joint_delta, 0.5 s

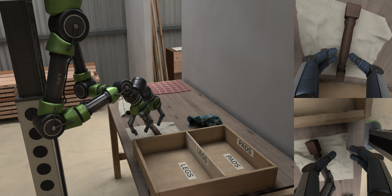R joints -21 -26 134 -14 -70 -158, 344 -147 88, 0 0 -100, -100 1 0, 33, tips 0 -26 145, 12 25 147, -12 25 147. L joints -45 3 103 -33 -78 -129, 441 -48 59, 4 1 -100, 99 12 4, 30, tips 0 24 145, 12 -23 146, -12 -23 146. Torso joints 707. Base. Camera 96 -1283 685, 23 91 -35, 96 -26 -4

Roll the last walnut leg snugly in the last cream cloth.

R499503468505534496499t500500500i500500500m500501500 L501417606524483465503t500502500i500498500m500499500 B500500500
